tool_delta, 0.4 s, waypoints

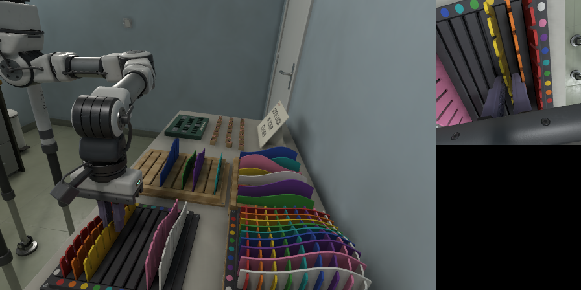R -174 364 362, 1 100 0, -99 1 11, 12. Base. Camera 397, 4 43 90, 100 -10 0

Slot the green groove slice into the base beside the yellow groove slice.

R492497453500500500500 B500500500
